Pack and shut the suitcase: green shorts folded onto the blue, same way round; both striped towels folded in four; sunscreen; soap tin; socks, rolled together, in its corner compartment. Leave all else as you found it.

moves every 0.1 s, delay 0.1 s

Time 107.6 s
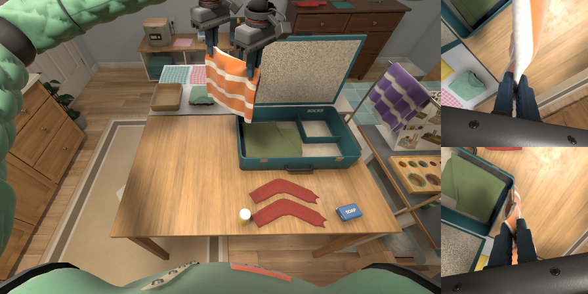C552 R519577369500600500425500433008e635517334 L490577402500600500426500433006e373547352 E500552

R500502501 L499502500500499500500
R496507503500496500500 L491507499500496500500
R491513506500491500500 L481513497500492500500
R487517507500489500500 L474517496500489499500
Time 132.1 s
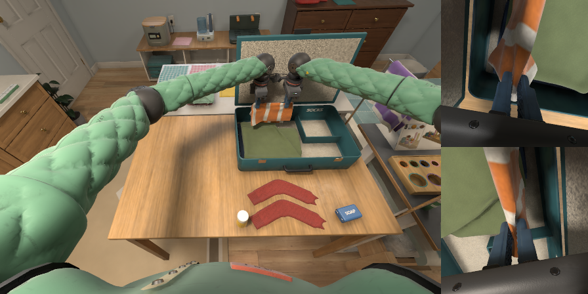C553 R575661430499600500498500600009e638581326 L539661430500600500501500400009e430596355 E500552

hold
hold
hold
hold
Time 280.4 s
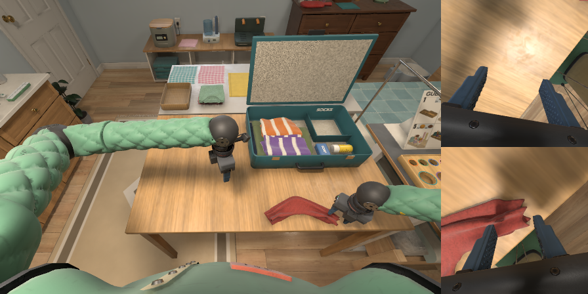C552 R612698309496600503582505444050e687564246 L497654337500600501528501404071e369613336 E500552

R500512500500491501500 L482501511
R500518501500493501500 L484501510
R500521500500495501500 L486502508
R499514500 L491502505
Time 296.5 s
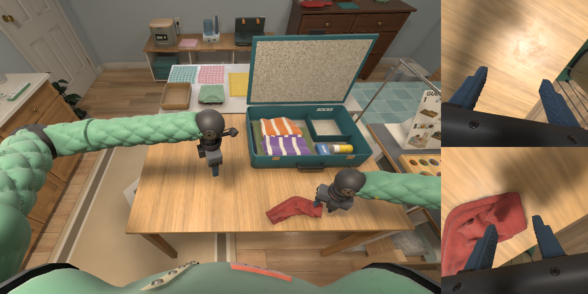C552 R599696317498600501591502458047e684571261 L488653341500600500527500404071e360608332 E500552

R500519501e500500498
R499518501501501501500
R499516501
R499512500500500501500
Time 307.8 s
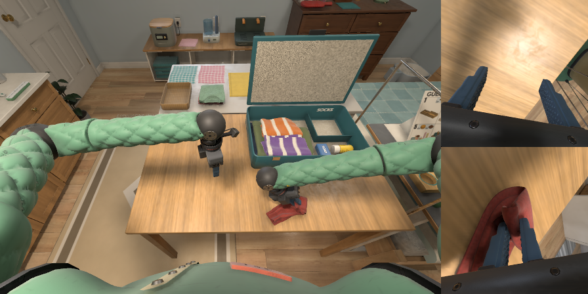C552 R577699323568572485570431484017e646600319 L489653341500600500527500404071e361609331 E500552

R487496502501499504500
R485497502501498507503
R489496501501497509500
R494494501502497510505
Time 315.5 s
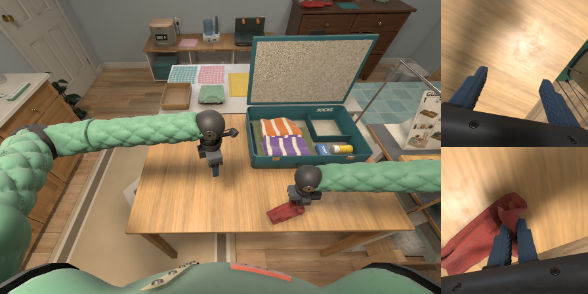C552 R578696322520598500598480499009e671584292 L489654341500600500527500404071e361609331 E500552

R490498499500493489500
R490500499500494489500
R491501498501494490500
R491502498501494490500
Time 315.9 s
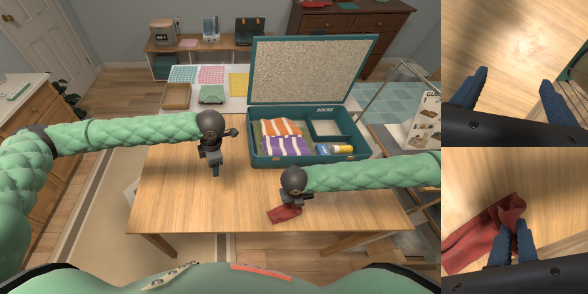C552 R575694321536593503593464508009e663589303 L489654341500600500527500404071e361609331 E500552

R491502498501494489500
R491502499501494489500
R491503498501495490500
R491504498502495491500
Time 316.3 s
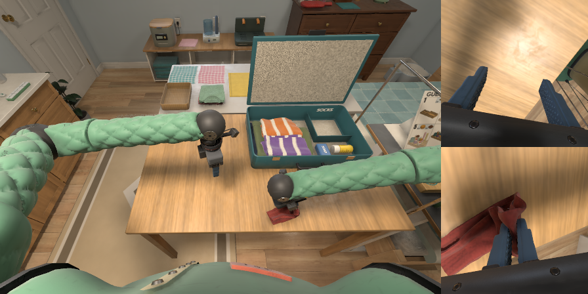C552 R571694320549587509585450515009e655594312 L489654341500600500527500404071e361609331 E500552

R492505498502496491500
R492506498502496491500
R492507499502496491500
R493508499501496492500
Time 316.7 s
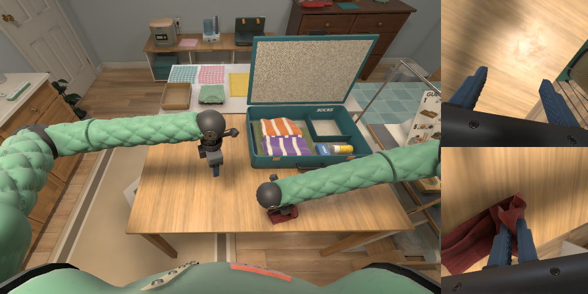C552 R568696319559579515577439519009e646600319 L489654341500600500527500404071e361609332 E500552

R494508499501497493500
R496505500
hold
hold
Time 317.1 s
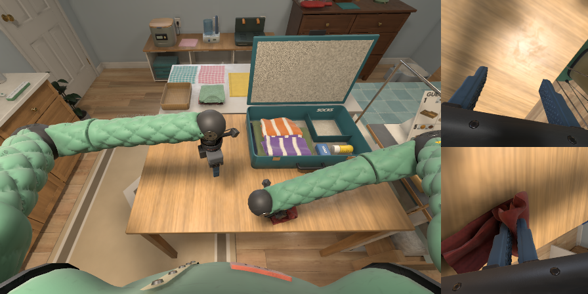C552 R566699318565573519570432521009e640605323 L489654341500600500527500404071e362609331 E500552

hold
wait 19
R499501501500500499504
hold
R497501500500500500510e505493500
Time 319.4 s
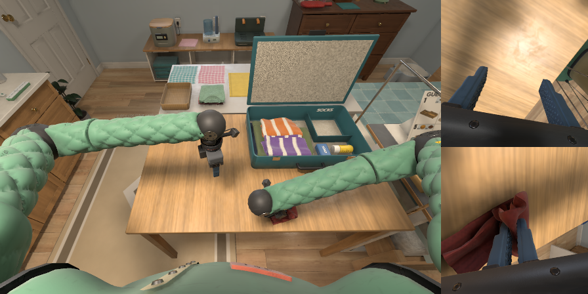C552 R566698318566573519570432521009e640605323 L489654341500600500527500404071e362609332 E500552

R495501500e501492504
R492499499500499500503e501493504
R490497498499499502500
R488495497498499504500
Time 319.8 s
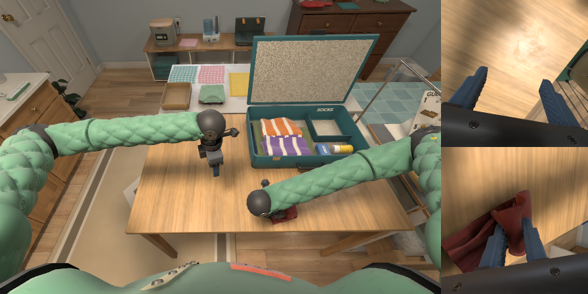C552 R564698318565573520570432521022e637604326 L489653341500600500527500404071e362609332 E500552

R487495497498499505500
R489494498498499508506
R493492500497500510500
R497490500496500511505
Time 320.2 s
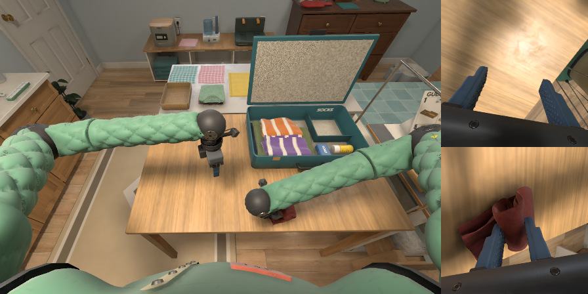C552 R560695316559579519575439524028e638602326 L489653341500600500527500404071e362609332 E500552

R498487500496500512500
R498487501496500513504
R499488501496500512500
R500489501496500512509
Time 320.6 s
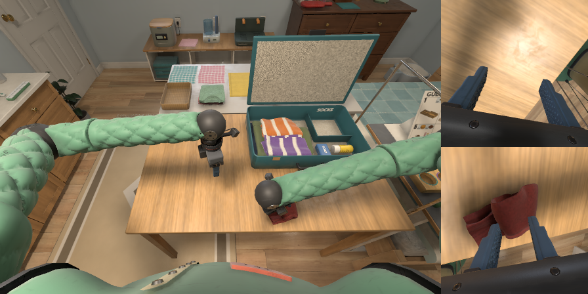C552 R559690316543589514585455527037e648595320 L489653341500600500527500404071e362609332 E500552

R502491502496500512500
R505492503496500512507
R508494504496500511500
R511495505497500511507
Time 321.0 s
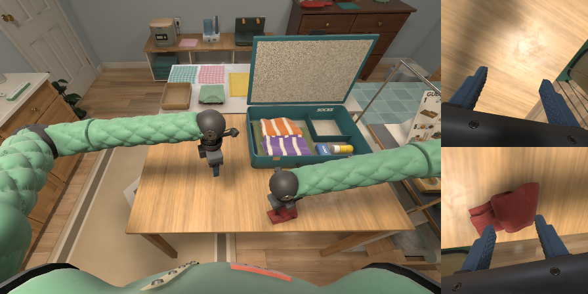C552 R560685316526596508592472529053e659586310 L489653341500600500527500404071e361609332 E500552

R512496506497500511500
R512497505497501509505
R512498505497501508500
R508499504498500506500
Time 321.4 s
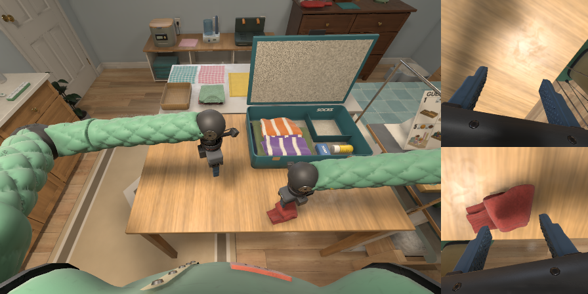C552 R565683318511599503595488530065e669579297 L489653341500600500527500404071e361609332 E500552

R503500503
hold
hold
R499501501
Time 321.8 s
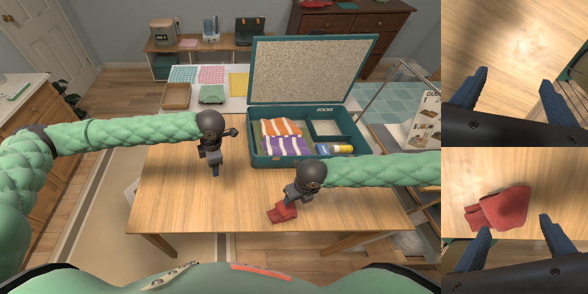C552 R568682319506600502595494530065e672576292 L489653341500600500527500404071e360609331 E500552

R500504500499500502500
R502509500498501505500
R503513500498502506504
R503516500498503507500
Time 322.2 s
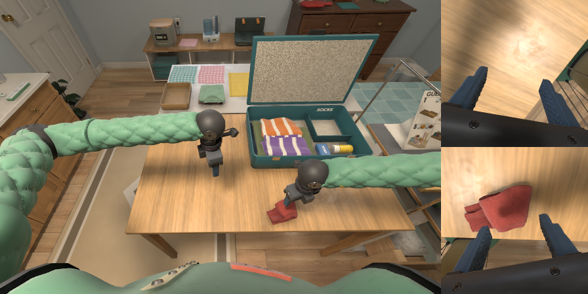C552 R569684319502600500596498529065e674576290 L489653341500600500527500404071e361609331 E500552

R502517500498503509507
R502518501498503509500
R501519501497503509500
R499518501498503508500
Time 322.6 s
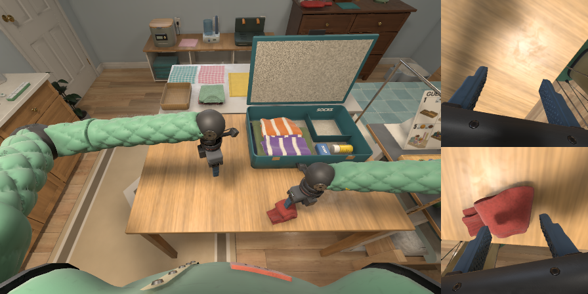C552 R570691319490599498596511525072e676577284 L489653341500600500527500404071e361609332 E500552

R499518500498503507500
R499518500498502507500
R499517501499501506500e504498491
R498515500499501504500
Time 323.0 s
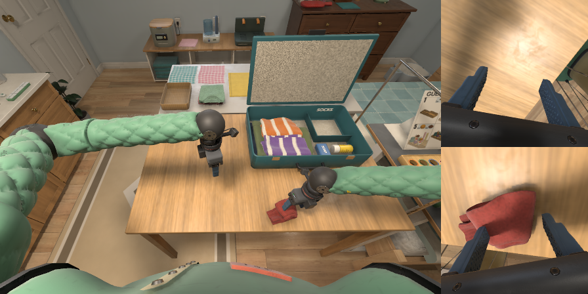C552 R570698319478597495595522521072e677578281 L489653341500600500527500404071e360609331 E500552

R498510501499502503500
hold
hold
hold
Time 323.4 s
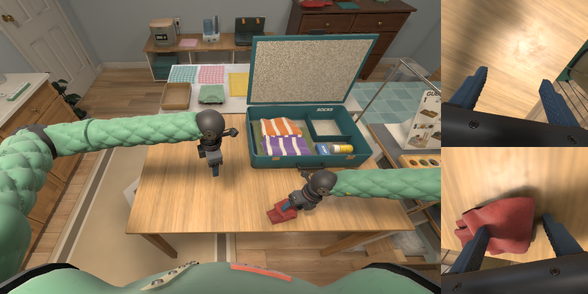C552 R570702319473596494594527519072e677579282 L488653341500600500527500404071e360609331 E500552

R499502500
hold
R498502500
R498502500
hold
